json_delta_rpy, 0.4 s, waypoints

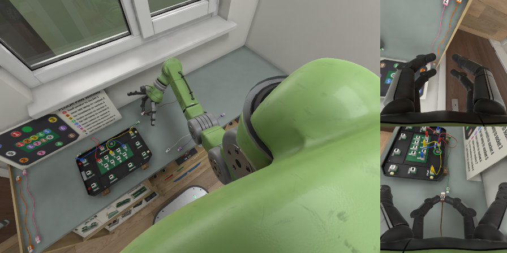R 577 -111 107, 4 75 -66, 99 6 13, 126, tips 18 -102 129, 18 103 128, -18 8 144, -18 -14 147. L 426 495 147, 48 13 -87, -27 96 0, 30, tips 18 23 147, 18 -23 146, -18 -23 147, -18 23 147. Base. Camera 86 -39 729, 39 -29 -87, -60 -80 0

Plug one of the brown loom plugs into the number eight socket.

{"right": {"position": {"x": -61.7, "y": 50.8, "z": 28.4}, "rotation": {"roll": -16.7, "pitch": -6.2, "yaw": 20.9}, "thumb": {"thumb_x": 0.0, "thumb_y": 0.5, "thumb_z": 0.5}, "middle": {"middle_x": 0.0, "middle_y": -13.5, "middle_z": -6.4}, "ring": {"ring_x": 0.0, "ring_y": 12.2, "ring_z": -4.6}}, "left": {"position": {"x": 0.4, "y": 0.7, "z": -0.2}, "rotation": {"roll": -0.1, "pitch": 0.0, "yaw": -0.3}, "grip": 0.23, "thumb": {"thumb_x": 0.0, "thumb_y": 0.1, "thumb_z": 0.0}, "index": {"index_x": 0.0, "index_y": 0.2, "index_z": 0.1}, "middle": {"middle_x": 0.0, "middle_y": -1.1, "middle_z": -0.2}, "ring": {"ring_x": 0.0, "ring_y": -0.8, "ring_z": 0.7}}, "base": {"forward": -0.1, "left": -0.7, "turn_left": 0.0}}
